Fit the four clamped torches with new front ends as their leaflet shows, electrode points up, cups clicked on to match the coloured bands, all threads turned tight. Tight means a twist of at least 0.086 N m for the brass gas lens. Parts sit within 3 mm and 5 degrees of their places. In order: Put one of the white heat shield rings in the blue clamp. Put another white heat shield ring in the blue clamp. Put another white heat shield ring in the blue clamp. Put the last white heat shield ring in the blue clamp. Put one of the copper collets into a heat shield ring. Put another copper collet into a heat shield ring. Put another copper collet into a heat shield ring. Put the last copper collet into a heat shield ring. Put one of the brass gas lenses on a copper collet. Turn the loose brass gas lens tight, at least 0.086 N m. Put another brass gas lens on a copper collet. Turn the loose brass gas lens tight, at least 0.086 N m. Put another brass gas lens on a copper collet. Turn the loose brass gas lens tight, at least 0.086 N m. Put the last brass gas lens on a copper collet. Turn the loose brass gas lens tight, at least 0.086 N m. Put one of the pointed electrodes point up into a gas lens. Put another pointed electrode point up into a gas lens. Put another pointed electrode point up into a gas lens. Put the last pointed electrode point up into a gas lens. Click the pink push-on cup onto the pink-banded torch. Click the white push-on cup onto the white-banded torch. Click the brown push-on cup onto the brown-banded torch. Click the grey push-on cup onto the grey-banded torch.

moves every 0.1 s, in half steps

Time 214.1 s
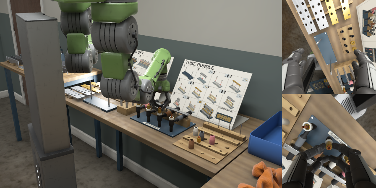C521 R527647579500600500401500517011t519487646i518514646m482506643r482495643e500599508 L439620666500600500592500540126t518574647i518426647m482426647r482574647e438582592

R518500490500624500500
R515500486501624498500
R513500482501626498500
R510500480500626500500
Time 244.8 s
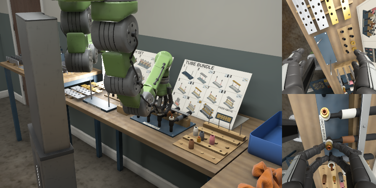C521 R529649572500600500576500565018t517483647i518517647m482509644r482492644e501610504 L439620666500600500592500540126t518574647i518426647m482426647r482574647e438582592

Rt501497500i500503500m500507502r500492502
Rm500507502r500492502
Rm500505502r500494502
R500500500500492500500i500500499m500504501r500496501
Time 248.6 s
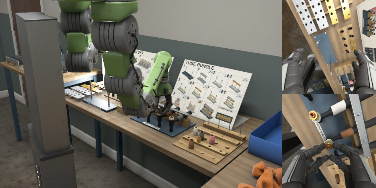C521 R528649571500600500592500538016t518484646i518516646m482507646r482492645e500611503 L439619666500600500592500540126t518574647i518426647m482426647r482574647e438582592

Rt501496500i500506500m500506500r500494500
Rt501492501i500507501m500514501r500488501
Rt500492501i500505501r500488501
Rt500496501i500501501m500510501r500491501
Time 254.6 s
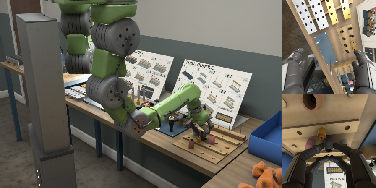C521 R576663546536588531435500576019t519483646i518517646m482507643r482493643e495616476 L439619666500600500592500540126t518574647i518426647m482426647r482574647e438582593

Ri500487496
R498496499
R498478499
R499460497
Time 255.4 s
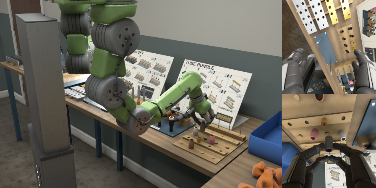C521 R578649546536588532434500575019t519483646i518517646m482507643r482493643e497614477 L439619666500600500592500540126t518574647i518426647m482426647r482574647e438582593

R553482489500488500500
R563522488500488500500
R546550490500492500500
R519560495
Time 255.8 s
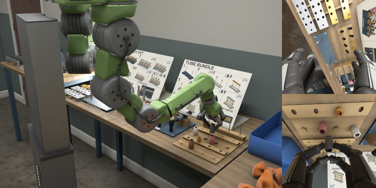C521 R588654544533588534429500571019t519483646i518517646m482507643r482493643e504613480 L439619666500600500592500540126t518574647i518426647m482426647r482574647e438582593

R499562497
R497550498
R495530497
R498512496
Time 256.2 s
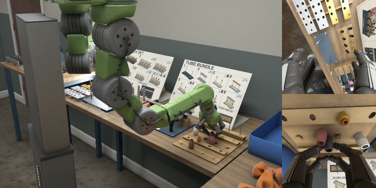C521 R588662544534588534429500571019t519483646i518517646m482507643r482493643e503615479 L439619666500600500592500540126t518574647i518426647m482426647r482574647e438582593

R499502497
hold
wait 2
Rt500505498i500494498m500499499r500501499
Rt500501500i500499500m500499500r500501500
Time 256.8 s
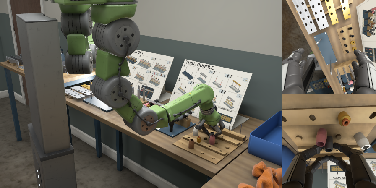C521 R588663544534588534429500571019t519483646i518517646m482507643r482493643e503615479 L439619666500600500592500540126t518574647i518426647m482426647r482574647e438582593

Rt500499500i500501500m500501500r500499500
Rt500498500i500501500m500502500r500498500
Rt500498500i500502500m500503500r500497500
Rt500497499i500502499m500503500r500497500
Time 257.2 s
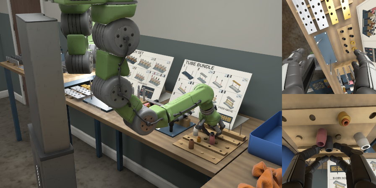C521 R588663544534588534429500571023t519480647i518520647m482509643r482491643e503615479 L439619666500600500592500540126t518574647i518426647m482426647r482574647e438582593

Rt500494500i500506500m500511502r500489502
Rt500496500i500504500m500512503r500488503
Rm500511502r500489502
Ri500501500m500507502r500493502
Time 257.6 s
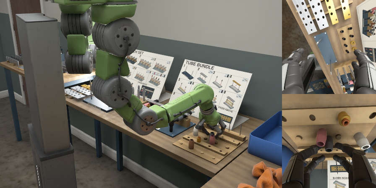C521 R588663544534588534429500571032t519476646i518524647m482519645r482481645e503615479 L439619666500600500592500540126t518574647i518426647m482426647r482574647e438582593

Rm500504501r500496501
hold
R499488497
R499468497m500501500r500499500
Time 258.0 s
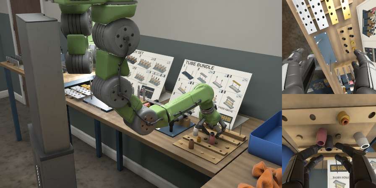C521 R588661544534588534429500571033t519476647i518524647m482524646r482476646e503615479 L439619666500600500592500540126t518574647i518426647m482426647r482574647e438582593

R498448496t500501500i500498500m500498500r500502500
R493436496t500505499i500493498m500493498r500507498
R489438496496486502500t500501500i500498500m500499500r500501500
R481454493489466510500t500504499i500494499m500495499r500505499
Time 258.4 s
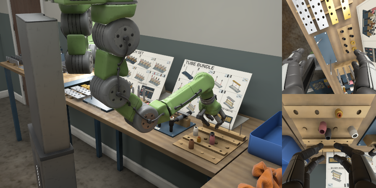C521 R586651544533588534427500568026t519478646i518520646m482520645r482480645e504612480 L439619666500600500592500540126t518574647i518426647m482426647r482574647e438582593

R475474492480446514500t500500501i500502501m500502501r500498501
R469486493475434515500
R466492494471428513500
R462496494468428511500t500499500
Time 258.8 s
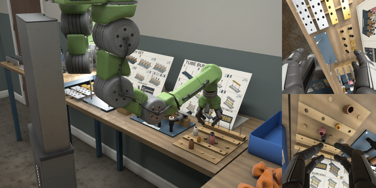C521 R579647542508596526403501526027t519478647i518522647m482521646r482479646e511607484 L439619666500600500592500540126t518574647i518426647m482426647r482574647e438582593

R462500494468428507500
R464502495468428502500
R464510490470434499500
R460520488474444496500
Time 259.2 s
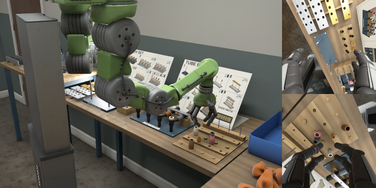C521 R571649541499600506402500478028t519478647i518522647m482521646r482479646e513600489 L439620666500600500592500540126t518574647i518426647m482426647r482574647e438582593

R466532487481460496500
R480536490492480498500
R491534492
R498520496
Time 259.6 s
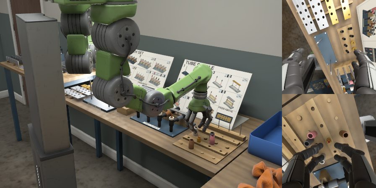C521 R567655539500600500406500465028t519478647i518522647m482521646r482479646e510602489 L439619666500600500592500540126t518574647i518426647m482426647r482574647e438582593

R499508497
hold
hold
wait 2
R499500497
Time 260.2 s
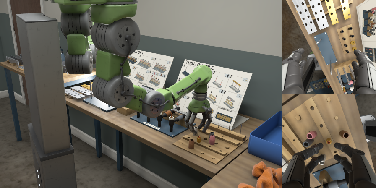C521 R567656539500600500406500465028t519478647i518522647m482521646r482479646e510603488 L439619666500600500592500540126t518574647i518426647m482426647r482574647e438582593

hold
hold
hold
R499514497
R499528497
